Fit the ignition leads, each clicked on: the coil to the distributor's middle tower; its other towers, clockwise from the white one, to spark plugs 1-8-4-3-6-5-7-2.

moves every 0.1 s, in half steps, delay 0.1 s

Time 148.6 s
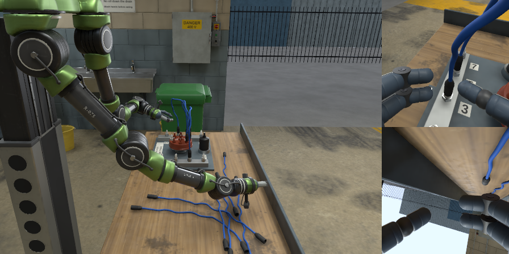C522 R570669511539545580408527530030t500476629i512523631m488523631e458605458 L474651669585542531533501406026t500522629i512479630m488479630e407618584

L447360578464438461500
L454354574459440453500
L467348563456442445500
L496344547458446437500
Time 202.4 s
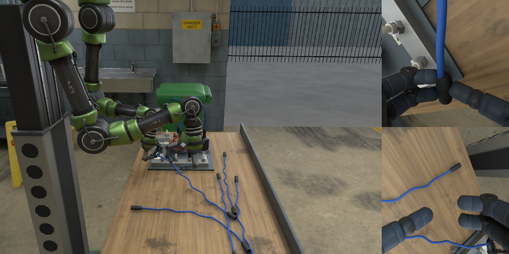C522 R491636490450587505419452534027t500478630i512521630m488521631e423600476 L460668574516590540439541432009t500512626i512485630m488487631e380599588

L532444650526518489500
L539454653525514494500t500484490m500520485
L539464657522508501500
L534472660517506504500
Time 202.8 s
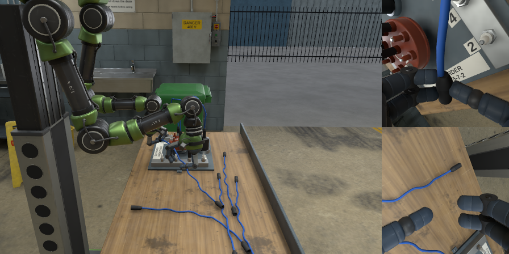C522 R491636490450587505419452534027t500478630i512521630m488521631e423600476 L465658600529582549436555446009t500512626i512485630m488487631e374598582

L524482659507506503500
L516490653499508498500
L511500639490512487500
L511504620482516476500
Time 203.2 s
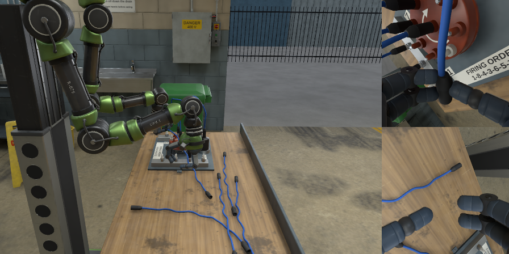C522 R491636490450587505419452534027t500478630i512521630m488521631e423600476 L470654627530580552433556451009t500512626i512485630m488487631e385600575

L518504597475516457500t500484491i500518488m500521484
L524498572471512443500
L525490548467500436500
L522482528461488437500t500485493i500517489m500520485
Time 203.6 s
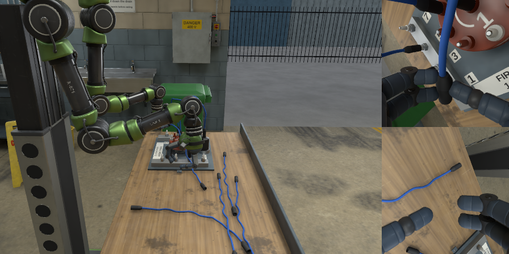C522 R491636490450587505419452534027t500478630i512521630m488521631e423600476 L474655644551578537442563448009t500512627i512485630m488487631e393601573

L519476512452478443500t500489496i500515491m500517487
L516472499445472450500t500490497i500513492m500516488
L516468488437472457500t500489495
L514464482434474463500
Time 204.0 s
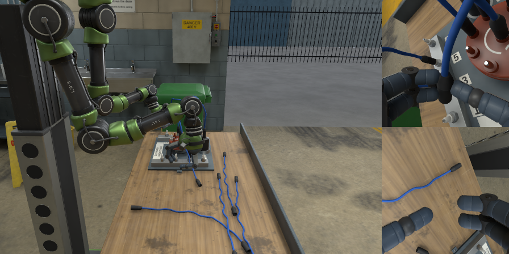C522 R491636490450587505419452534027t500478630i512521630m488521631e423600476 L478651648573564525471562427010t500514629i512487629m488487631e397602573

L514460477433480464500t500487492i500511493
L513456475431482465500
L514456477430486464500t500486492i500512493m500517488
L520462483433490464500
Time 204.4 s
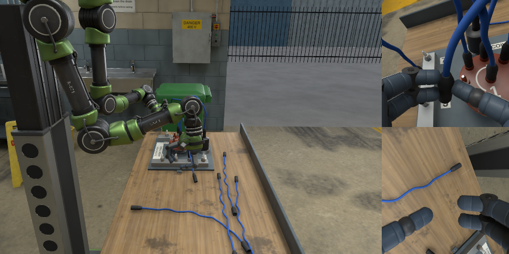C522 R491636490450587505419452534027t500478630i512521630m488521631e423600476 L481645644583554513494532405010t500514629i512487629m488487631e399602576

L534500490451494474500
L546542495472498485500t500484490i500513491m500518486
L545564496t500482488i500515490m500520485
L530560495t500481487i500516490m500521484
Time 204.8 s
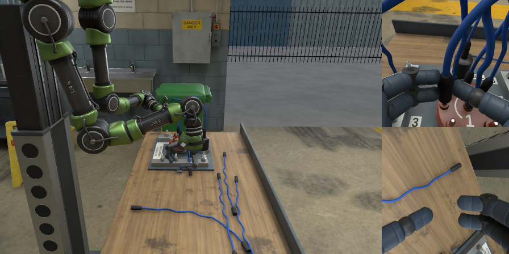C522 R491636490450587505419452534027t500478630i512521630m488521631e423600476 L487643642591542501501501400010t500514629i512487629m488487631e402602581

L514536496
L503516498t500483490i500515491m500520485
Lt500486493i500512493m500517487
Lt500488494i500511493m500516488
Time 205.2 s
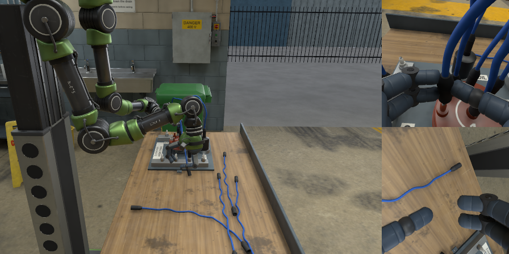C522 R491636490450587505419452534027t500478630i512521630m488521631e423600476 L491651641591541501501500400010t500514628i512487629m488487631e404602585

Li500511494
hold
hold
L499498498
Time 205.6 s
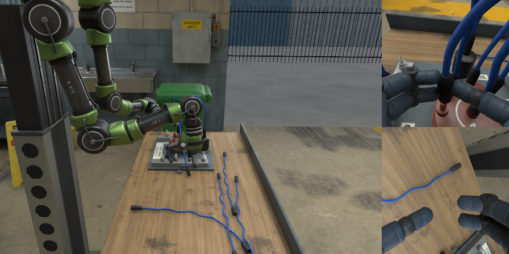C522 R491636490450587505419452534027t500478630i512521630m488521631e423600476 L491651641591541501501500400010t500514629i512487629m488487631e404602585

hold
L499500498502500499500
L498506497505500497500
L498510497510500496500
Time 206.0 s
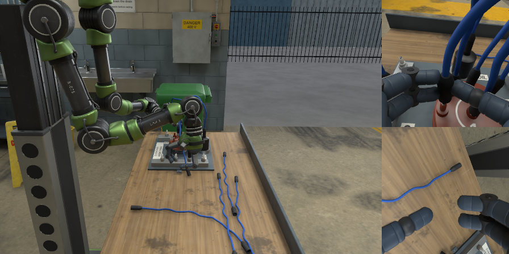C522 R491636490450587505419452534027t500478630i512521630m488521631e423600476 L491651641591541501501500400010t500514629i512487629m488487631e404602585

L500514496510500496500
L501514497511500498500
L499516498
L499518498504500500500
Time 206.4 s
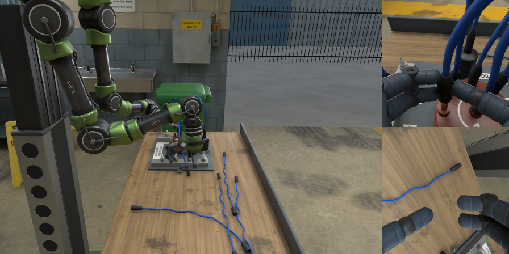C522 R491636490450587505419452534027t500478630i512521630m488521631e423600476 L491654641592539503501505400010t500514629i512487629m488487631e403602584

L499518498502500499500
L499520498
L497520499
L497524499
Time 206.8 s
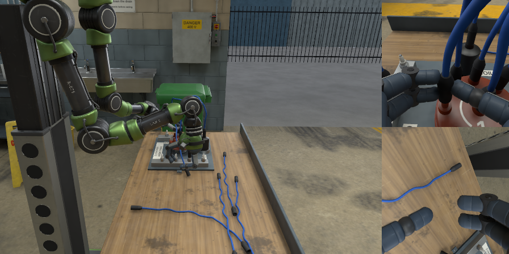C522 R491636490450587505419452534027t500478630i512521630m488521631e423600476 L492657641592539504501507400010t500514629i512487629m488487631e404602585

L499528498
L501534497t500486492m500517487
L502540499t500484490i500513492m500518486
L501538497t500482489i500515491m500520485
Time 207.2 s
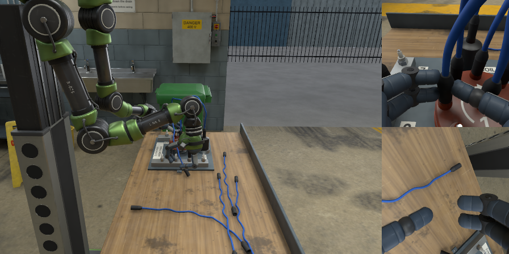C522 R491636490450587505419452534027t500478630i512521630m488521631e423600476 L491661641592538504501508400010t500514629i512487629m488487630e405602587

Lt500479483m500518489
L499524498t500479484
L499520498
L500514500
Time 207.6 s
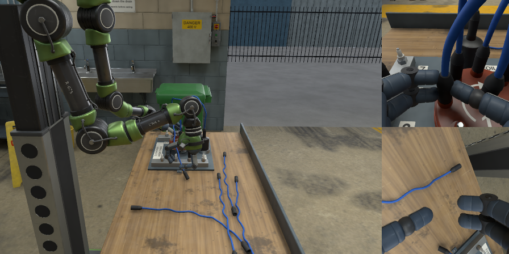C522 R491636490451587505419452534027t500478630i512521630m488521631e423600476 L492662641592538504501509400010t500513627i512486628m488486630e405602588

L497506499
L497504499
hold
hold
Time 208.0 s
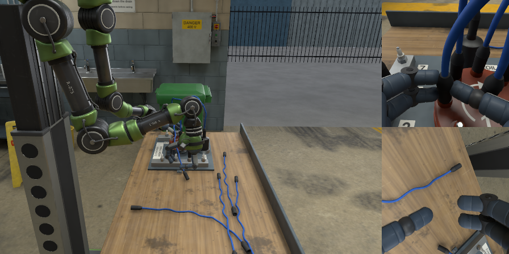C522 R491636490450587505419452534027t500478630i512521630m488521631e423600476 L491662641592539504501508400010t500513627i512486628m488486630e405602587

L497504499
hold
hold
Lt500489493i500509496m500510495
Lt500500501i500501500m500501500
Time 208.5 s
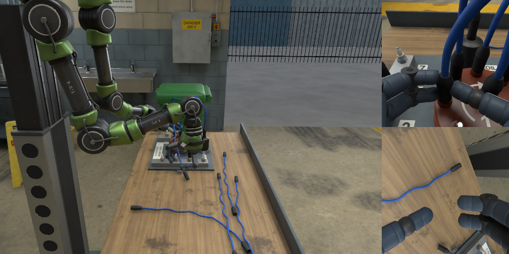C522 R491636490450587505419452534027t500478630i512521630m488521631e423600476 L491662641592539504501508400010t500513627i512486629m488486630e405602587

Lt500502500i500499500m500499500
Lt500503500i500498500m500497500
L500504500t500503499i500497500m500496500
Lt500505500i500496500m500494500
Lt500506501i500495501m500495500
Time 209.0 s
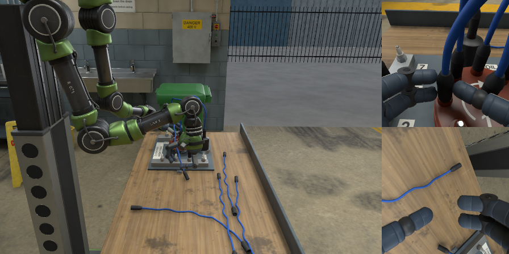C522 R491636490450587505419452534027t500478630i512521630m488521631e423600476 L491663641592539504501507400017t500517627i512483629m488483631e405602587

Lt500504502i500497501
L494488499
L490472499t500501501
L476450499
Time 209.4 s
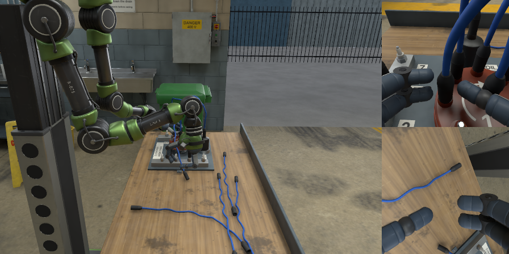C522 R491636490450587505419452534027t500478630i512521630m488521631e423600476 L491662641592539504501507400025t500522629i512479630m488479631e405602587

L457426499
L433408506496492498500
L418394523488480496500
L413398545474464493500
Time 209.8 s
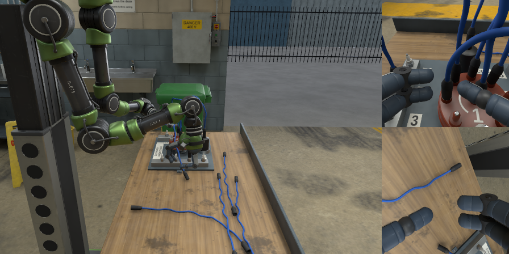C522 R491636490450587505419452534027t500478630i512521630m488521631e423600476 L484650642592539505503506400026t500522629i512479630m488479631e402602581

L418412568459448490500
L424430583447436486500
L429442587441432481500
L436442587438434473500
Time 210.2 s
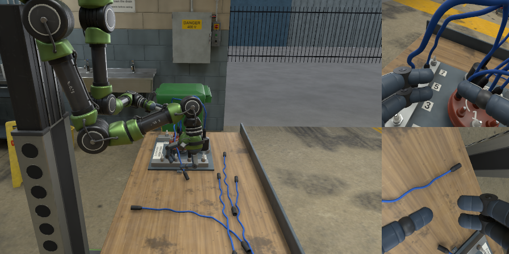C522 R491636490450587505419452534027t500478630i512521630m488521631e423600476 L470635654589538524533481407026t500522629i512479630m488479631e401602573

L448436587439436467500
L478422582444440464500
L524406577453444463500
L570396560466452465500
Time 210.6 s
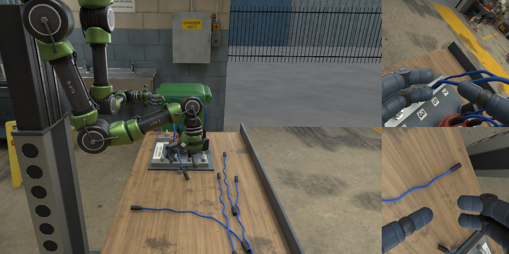C522 R491636490450587505419452534027t500478630i512521630m488521631e423600476 L462623669583534544555445438026t500522629i512479630m488479631e402602571

L608394534480462472500
L627400503493472478500
L638404475502480485500
L636410450507484489500
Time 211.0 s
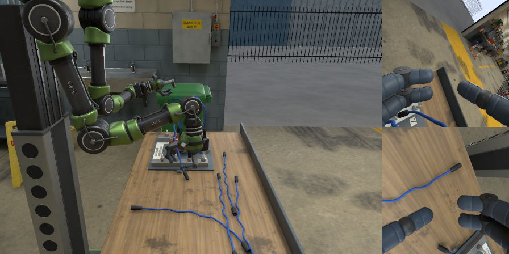C522 R491636490450587505419452534027t500478630i512521630m488521631e423600476 L480606675577528558557429458026t500522629i512479630m488479631e399601569

L631412430509486492500
L621416410509488492500
L610422396506488491500
L596432381502488492500
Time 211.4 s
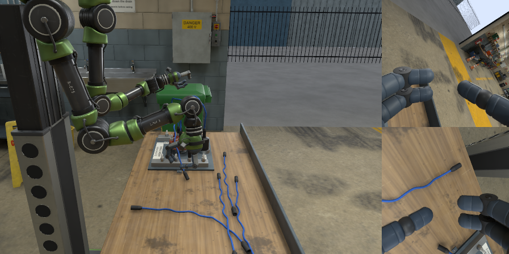C522 R491636490450587505419452534027t500478630i512521630m488521631e423600476 L503591664573521565557427461026t500522629i512479630m488479631e394601572

L579442373496488493500
L563458366491488496500
L543474362486486500500
L526492356482486502500
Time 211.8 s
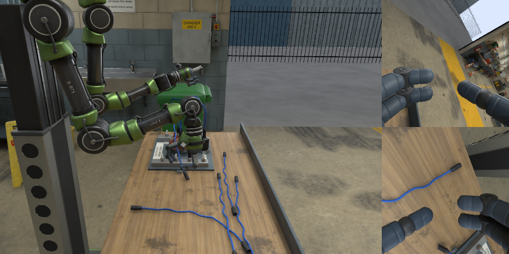C522 R491636490450587505419452534027t500478630i512521630m488521631e423600476 L517582643568521570557425467026t500522629i512479630m488479631e391601576

L508512354478486507500
L490532353475486513500
L475554355474484519500
L464574360472482522500
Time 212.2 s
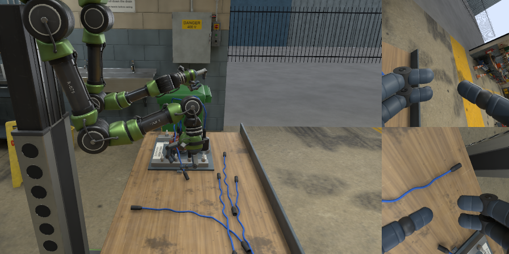C522 R491636490450587505419452534027t500478630i512521630m488521631e423600476 L518585618560533572563424483026t500522629i512479630m488479631e390601581

L459590367471482525500
L462604375469484529500
L467616384467484530500
L474626391466484533500
